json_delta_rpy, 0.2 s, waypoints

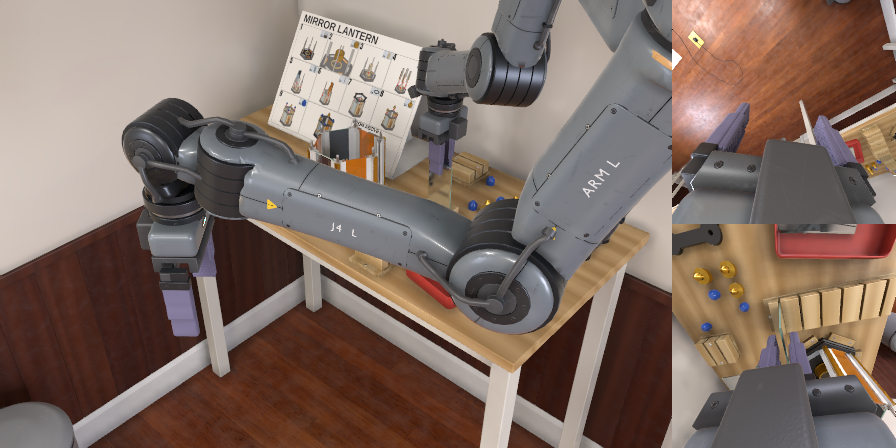R 154 -583 134, 0 0 -100, 67 74 0, 18. L 496 63 345, 0 0 -100, 0 -100 0, 94. Base. Camera 282 712 917, 6 -81 -58, -100 -5 -3

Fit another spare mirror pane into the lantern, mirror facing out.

{"right": {"position": {"x": -0.2, "y": 0.0, "z": -7.1}, "rotation": {"roll": 0.0, "pitch": 0.0, "yaw": 0.1}, "grip": 0.00}, "left": {"position": {"x": -0.1, "y": 0.0, "z": -0.1}}, "base": {"forward": -0.1, "left": 0.0, "turn_left": 0.0}}
